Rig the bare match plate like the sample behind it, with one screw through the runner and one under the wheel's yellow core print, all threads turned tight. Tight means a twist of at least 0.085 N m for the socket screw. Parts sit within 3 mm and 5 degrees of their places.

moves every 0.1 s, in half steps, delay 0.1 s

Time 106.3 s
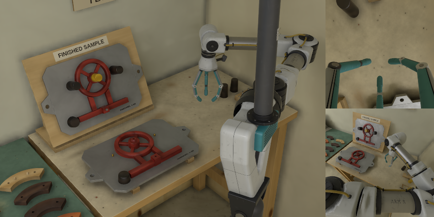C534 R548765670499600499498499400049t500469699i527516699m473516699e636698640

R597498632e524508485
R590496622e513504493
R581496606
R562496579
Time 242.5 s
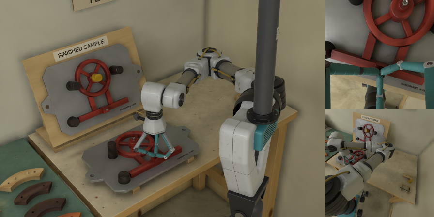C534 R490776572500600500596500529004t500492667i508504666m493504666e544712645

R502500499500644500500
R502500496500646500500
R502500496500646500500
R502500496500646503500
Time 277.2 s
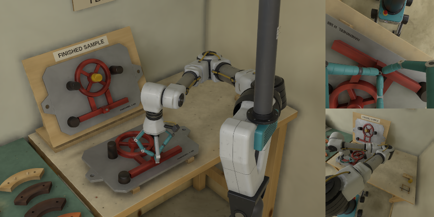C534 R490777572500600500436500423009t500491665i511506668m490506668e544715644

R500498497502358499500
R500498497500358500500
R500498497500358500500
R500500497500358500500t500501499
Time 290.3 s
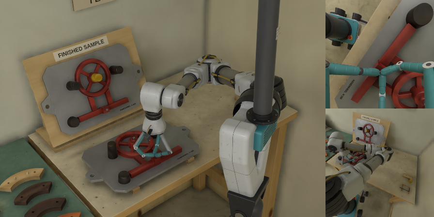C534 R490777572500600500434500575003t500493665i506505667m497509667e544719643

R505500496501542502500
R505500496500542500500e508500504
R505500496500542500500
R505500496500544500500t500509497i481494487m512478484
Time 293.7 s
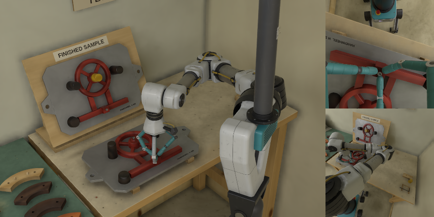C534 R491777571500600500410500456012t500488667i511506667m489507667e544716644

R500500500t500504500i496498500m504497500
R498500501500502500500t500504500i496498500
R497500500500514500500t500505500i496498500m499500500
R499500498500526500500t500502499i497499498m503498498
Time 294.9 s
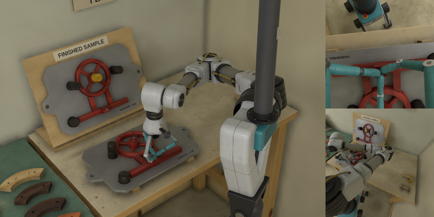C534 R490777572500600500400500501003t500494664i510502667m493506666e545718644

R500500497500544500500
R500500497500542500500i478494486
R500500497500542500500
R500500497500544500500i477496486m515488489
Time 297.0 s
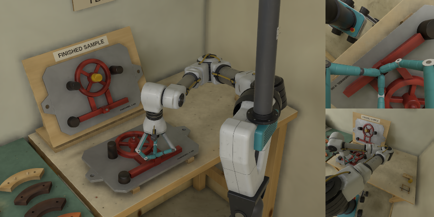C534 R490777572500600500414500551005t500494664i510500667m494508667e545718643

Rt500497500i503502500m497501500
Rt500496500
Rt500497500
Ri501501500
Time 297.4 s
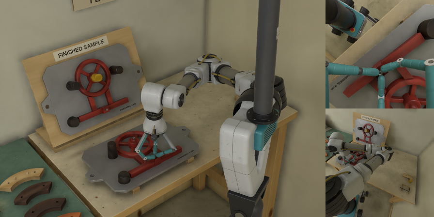C534 R490777572500600500414500551012t500489664i514502667m491509667e545718643

Rt500498502i500502500m499499500
Rt500498502i499503500m498498500e505490504
Rt500498502i499503500e504464509
Rt500498501i499502500e502436513
Re501418514
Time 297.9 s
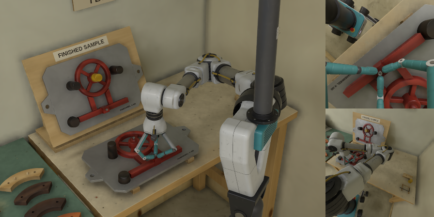C534 R490777572500600500414500551014t500487667i513506667m489507667e544714644

Rt500499501m499500500e501410512
Ri500501500e501408509
Re500406503
Re499406498
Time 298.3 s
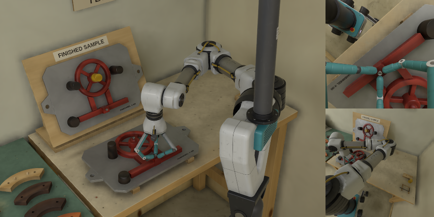C534 R490777572500600500414500551015t500487667i512507667m488507667e543699645

R500498497500498500500t500499501e499406496
Re499408491
R500496497t500496501i502501500m498501500
R502480499t500489501i507504500m493504500
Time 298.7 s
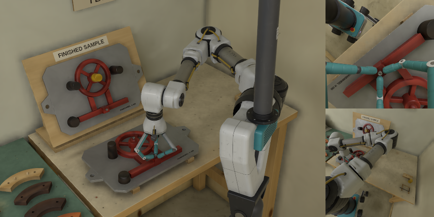C534 R490777572500600500414500550015t500487667i512507667m488507667e542685644

R502462503t500484500i511507500m489506500e516448498
R503446528t500487499i511506500m489506500e537454508
R506442557501496502500t500494499i507504500e566460519
R511452598504492502500
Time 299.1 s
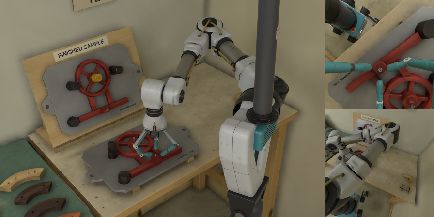C534 R491771574500600500413500550044t500470667i524514668m476514667e547678645

R519466632505488504500t500501500
R522480644505488504500
R526490642505488504500
R535494628507488503500e619524525
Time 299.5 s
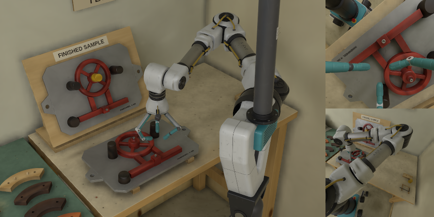C534 R493766597497600502410497544046t500471667i526515668m475515667e566679651

R548496618507486503500e620522517
R566496620508484501500e641528514
R585498626510482503500e658536504
R604498627510482503500
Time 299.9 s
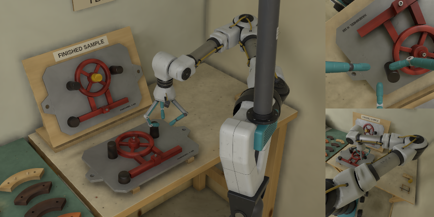C534 R503766617496600505407494536046t500471667i526515668m475515667e587683654

R615498626510480503500
R625498619510480503500
R634498611510478503500
R641498600511478502500
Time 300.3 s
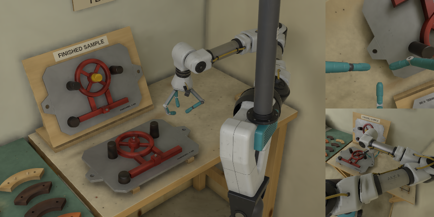C534 R519766635493599508404491527046t500471667i526515668m475515667e617693649

R649498590511478502500
R656498580511478502500
R657496572511480502500e654592382
R632496553510486500500e604612398
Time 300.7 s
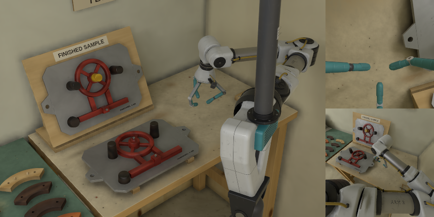C534 R542766651489599512402487514046t500471667i526515668m475515667e644706634

R589496532e551630427
R545500512504494499500e496644456
R516502501e467640475
R508500497502496499500e457622482
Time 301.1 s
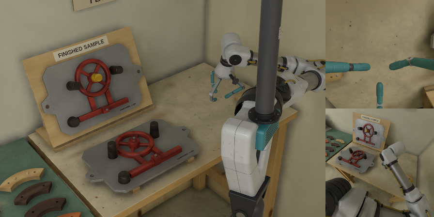C534 R557765657488598515401486509046t500471667i526515668m475515667e649727624

R509498499502496499500e458602483
R512498499e462588481
R514498499e474566481
R514498499500498500500
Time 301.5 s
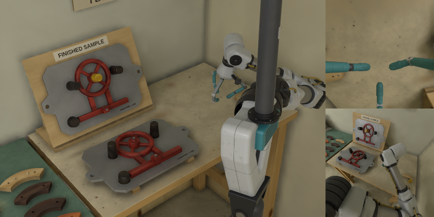C534 R558766657488598516401486507046t500471667i526515668m475515667e642742622

R516496501
R517496503502498499500
R517496503503498500500
R518498502
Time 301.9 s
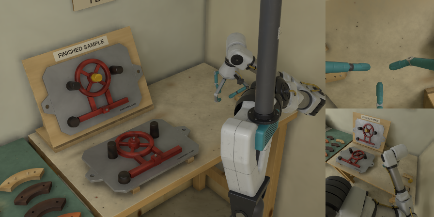C534 R561766658488598516401487506046t500471667i526515668m475515667e642744620

R518498502501498502500
R518498502500498500500
R518498502502496499500
R518498502e516500484
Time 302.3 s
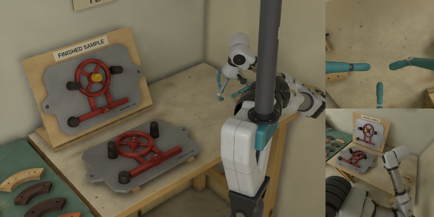C534 R564766658487598516401486504046t500471667i526515668m475515667e644746618

R522496504503496500500e519500479
R539498509503496500500e532496469
R555498522504494502500e544488458
R573498546506490501500e561468454
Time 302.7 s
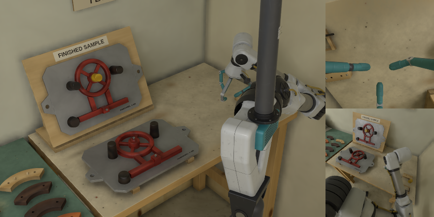C534 R569766660486598517401486501046t500471667i526515668m475515667e648745614

R584496573506488501500e573438457
R600496598508486501500e578416458
R609498614510484500500e576400462
R616504624510484500500e558418471
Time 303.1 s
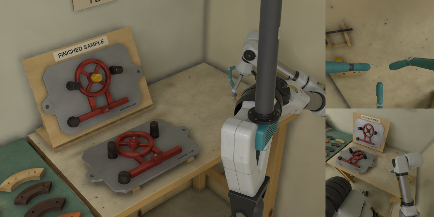C534 R584766674484597519401485494046t500471667i526515668m475515667e660734607

R614514620510484500500e535448480
R600538608510486500500e517480486
R581558585510490500500e508502484
R553562553507494500500e503510488
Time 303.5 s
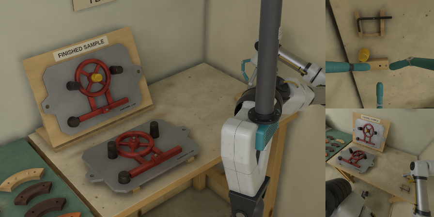C534 R598770691482596521402485485046t500471667i526515668m475515667e664727604

R529552526e502512489
R510530510
hold
R499504498502498499500
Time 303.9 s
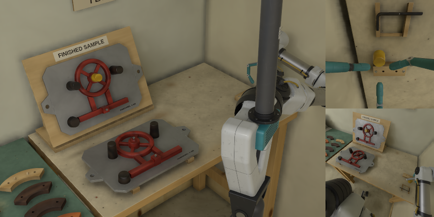C534 R604778696481596523403485483046t500471667i526515668m475515667e665729603

hold
R499498496
hold
R500502497
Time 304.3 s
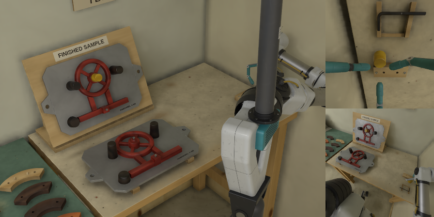C534 R604778696482595523403485482046t500471667i526515668m475515667e665729602

R501518494500502500500
R501536494
R501548494e499516491
R500548497
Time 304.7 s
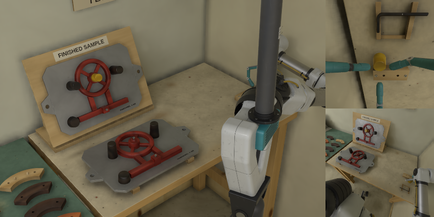C534 R604783696482596523402485483046t500471667i526515668m475515667e665729601

R499538498
R499526498
hold
hold
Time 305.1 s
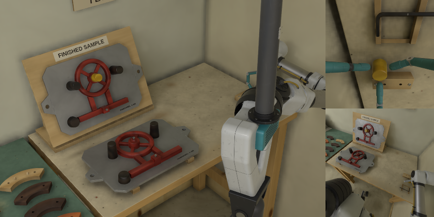C534 R604788696482596523403485483046t500471667i526515668m475515667e665731600

hold
Rt500503500i496498500m503498500
Rt500509500i492495500m508495500
Rt500501499i498499499m502499499
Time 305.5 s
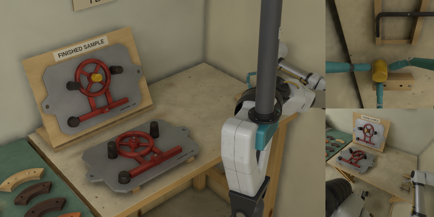C534 R604788696482596523403485483034t500477667i520512668m480512667e665731600

Rt500500501i499500500m501500500
Rt500503500i497498500m503498500
Rt500504501i496498501m504498501
Rt500505500i496498500m504498500
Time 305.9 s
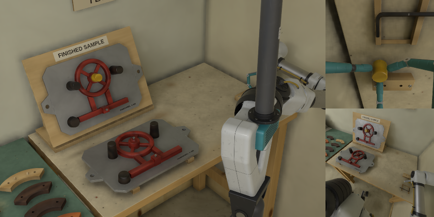C534 R604788696482596523403485483031t500478667i519511668m481511668e665731600

Rt500501499i499499499m501499499
Rt500503497i496497497m504498497
Rt500505497i493496496m507496496
Rt500506497i493496496
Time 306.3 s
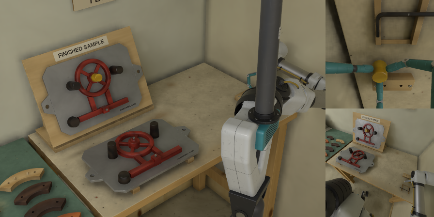C534 R604788696482596523403485483028t500479666i518510667m483510666e665731600

hold
hold
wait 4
R498476497
R496452495
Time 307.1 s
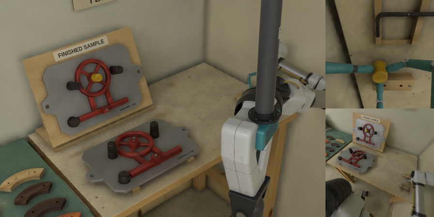C534 R604788696482596523402485483028t500479666i518511667m483510666e665731600

R490414493e497484517
R481382487e493482525
R458366469e489480533
R433368452e487480537
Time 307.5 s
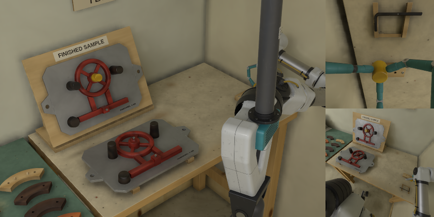C534 R600770693481595524403485483028t500479666i518511667m483510666e665728603

R407398432e484482539
R387430418e484482539
R390462419e485486533
R400482429e485488530
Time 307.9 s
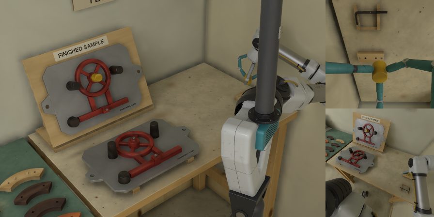C534 R585759683482595524402486483028t500479666i518511667m483510666e662725609

R411492451
R411496473t500504499i493495496
R392498484e459464566
R366498485498498501500e445452584
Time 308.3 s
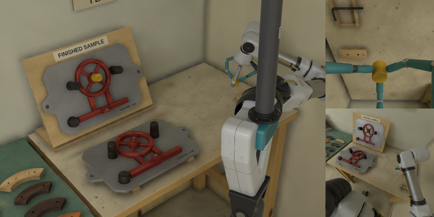C534 R570758677482596523402486483028t500479667i518510667m483510666e658721617

R346498478e430442595
R336496467500498503500e417432597
R334496454e407424594
R336496443e392420590
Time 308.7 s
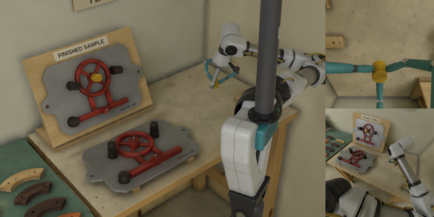C534 R545758673482596523403485483028t500479667i518510667m483510666e645710633

R339498431
R344498420
R350498408
R358498398
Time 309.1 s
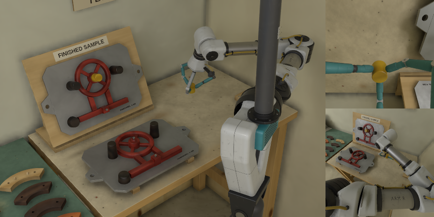C534 R520758662482596523403485483028t500479667i518510667m483510666e624696646

R363498389e358426543
R370498381e356430532
R381498372e355432521
R390500365497498502500e353438507
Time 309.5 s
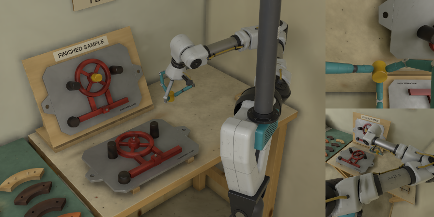C534 R496759642481595523403485483028t500479667i518510667m483510666e599683653

R399498356
R407498353
R420498351
R433502359e367468472
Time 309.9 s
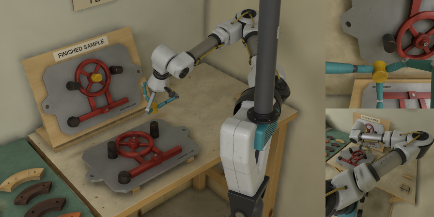C534 R483759622481596522403485482028t500479667i518510667m483510666e574675651

R446504381
R452510406t500505498m505497499
R447524427
R441538442
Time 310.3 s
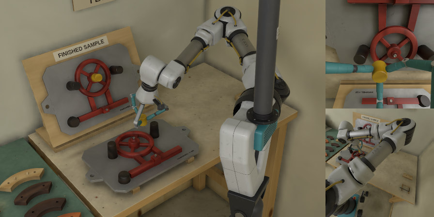C534 R473761604481596522403485482028t500479667i518510667m483510667e556671647

R448546456
R467546472
R484532484e479514495
hold
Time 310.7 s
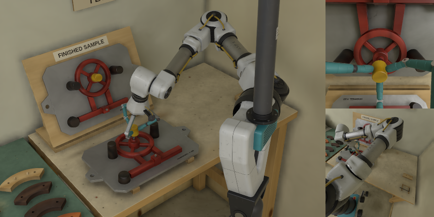C534 R467768600481596522403485482028t500479667i518510667m483510667e546675644

hold
hold
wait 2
R502500499496500498500
R500500500492500496500
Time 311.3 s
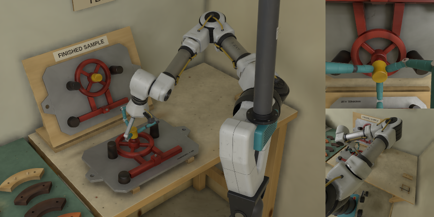C534 R467769600481596521403484482028t500479667i518510667m483510667e546674644

R501504502488500494500
R501506502487500492500
R500510500
R502510499
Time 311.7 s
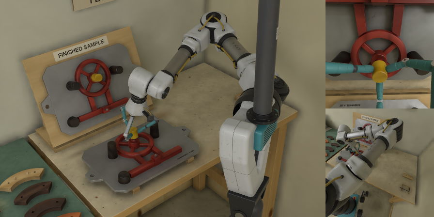C534 R467770600484598515402487483028t500479667i518510667m483510667e547676644

R500512497
R500510497
R500510497
R500510497
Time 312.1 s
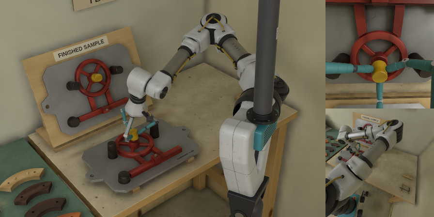C534 R467772600485598514402487483028t500479667i518510667m483510667e547677645

R500512497
R500510497
R500508497
hold
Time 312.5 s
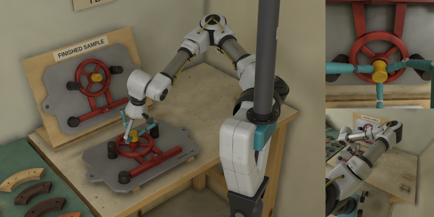C534 R467774600485598515402487483028t500479667i518510667m483510667e547678645

hold
hold
hold
Rt500504498i495497497m504498498
